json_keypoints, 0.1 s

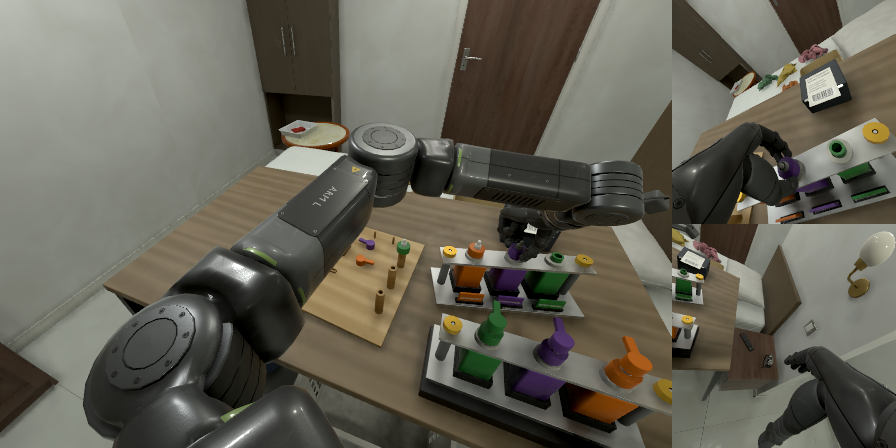R 365 -336 1190, 0 0 -100, 100 0 0, 96, tips 15 -12 123, 21 106 124, 4 106 125, -13 107 122, -28 104 102. L 604 195 985, -3 1 -100, -58 -81 1, 26, tips 16 -26 125, 24 -67 126, 6 -66 125, -10 -43 56, -22 -42 51. Base. Head 54 37. Camera 63 69 1396, 44 65 -62, 81 -59 -3
{"right": {"points": [365.5, -336.5, 1309.9, 307.1, -336.0, 1190.1, 423.1, -336.1, 1189.8], "thumb": [15.0, -12.1, 123.1], "index": [21.1, 105.7, 124.2], "middle": [4.0, 106.3, 125.3], "ring": [-12.5, 106.7, 121.6], "little": [-28.2, 104.4, 102.2]}, "left": {"points": [607.2, 194.5, 1105.0, 590.9, 176.5, 985.3, 617.5, 213.9, 984.9], "thumb": [15.9, -25.7, 124.6], "index": [23.7, -66.9, 125.5], "middle": [6.0, -66.3, 125.1], "ring": [-9.9, -42.7, 56.2], "little": [-21.8, -41.6, 51.3]}, "base": [0.0, 0.0, 0.000], "head": [0.942, 0.647]}

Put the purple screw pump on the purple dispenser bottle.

{"right": {"points": [365.2, -336.1, 1310.1, 306.9, -335.8, 1190.3, 422.9, -335.9, 1190.0], "thumb": [14.9, -12.0, 123.1]}, "left": {"points": [605.1, 194.0, 1105.2, 593.6, 183.7, 985.2, 615.3, 205.8, 985.2], "thumb": [14.9, -32.7, 122.6], "index": [23.3, -63.4, 124.9], "middle": [6.0, -61.3, 124.1], "ring": [-10.2, -42.4, 56.4], "little": [-22.0, -41.5, 51.6]}}
